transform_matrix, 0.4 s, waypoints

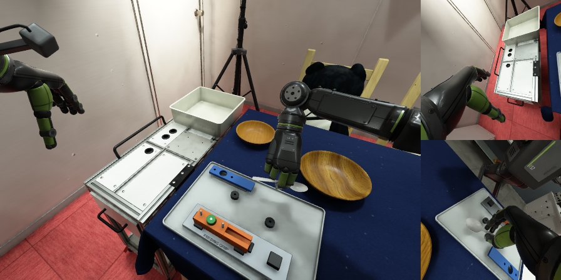R 412 -240 103, 1 2 -100, -91 41 0, 5, tips 15 36 124, 24 56 125, 7 57 125, -10 41 63, -22 39 58. L 461 242 295, 0 0 -100, -100 0 0, 96, tips 15 12 123, 21 -106 124, 4 -106 125, -13 -107 122, -28 -104 102. Base. Camera 107 -10 517, 77 -9 -63, -12 -99 0
right matrix: -0.408 -0.913 0.005 0.412 -0.913 0.408 0.018 -0.240 -0.019 0.002 -1.000 0.103; gripper: 0.005; thumb: 0.015 0.036 0.124; index: 0.024 0.056 0.125; middle: 0.007 0.057 0.125; ring: -0.010 0.041 0.063; little: -0.022 0.039 0.058
left matrix: 0.000 -1.000 -0.002 0.461 -1.000 0.000 0.001 0.242 -0.001 0.002 -1.000 0.295; gripper: 0.096; thumb: 0.015 0.012 0.123; index: 0.021 -0.106 0.124; middle: 0.004 -0.106 0.125; ring: -0.013 -0.107 0.122; little: -0.028 -0.104 0.102
base: 0.000 0.000 0.000

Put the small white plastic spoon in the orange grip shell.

right matrix: -0.410 -0.912 0.004 0.412 -0.912 0.410 0.021 -0.242 -0.021 0.005 -1.000 0.102; gripper: 0.002; thumb: 0.015 0.038 0.124; index: 0.024 0.055 0.125; middle: 0.006 0.055 0.124; little: -0.021 0.039 0.058
left matrix: 0.000 -1.000 -0.003 0.462 -1.000 0.000 0.003 0.239 -0.003 0.003 -1.000 0.295
base: -0.009 0.024 -0.036
